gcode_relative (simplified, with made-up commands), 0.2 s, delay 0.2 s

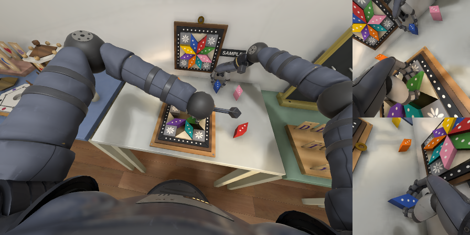R 688 -140 33, 0 0 -100, 45 90 0, 30, tips 15 23 124, 24 68 125, 6 68 125, -10 40 61, -21 40 55. L 441 -38 45, 0 2 -100, -100 6 0, 30, tips 15 -23 124, 23 -68 125, 7 -68 125, -10 -43 56, -22 -42 51. Base. Camera 121 10 491, 56 8 -83, 14 -99 0

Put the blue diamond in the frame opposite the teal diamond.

T1 G91 G1 X0.0 Y0.9 Z9.6 A0.0 B0.0 C0.0 S14.5
T1 M100 (ring) 0.0 0.9 -1.5
T1 M100 (little) -0.3 0.2 -1.4
T2 G91 G1 X0.0 Y0.0 Z0.0 A0.0 B0.0 C0.0 S36.5
T2 M100 (thumb) -0.3 3.3 0.3
T2 M100 (index) 0.1 -2.4 0.1
T2 M100 (middle) 0.2 -3.6 0.4
